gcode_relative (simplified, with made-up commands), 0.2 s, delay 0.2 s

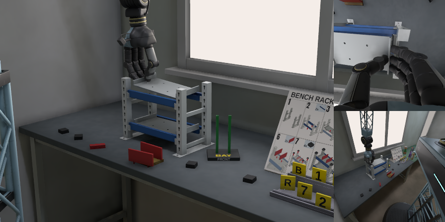R 575 -365 222, 1 -10 -100, 56 82 -7, 0, tips 0 -13 175, 30 9 178, 0 9 177, -30 9 178. Camera -1200 -755 604, 95 17 -27, 17 -99 -1

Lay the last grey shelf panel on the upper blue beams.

G91 G1 X-0.1 Y0.4 Z-3.9 A0.8 B1.3 C0.3 S0.0
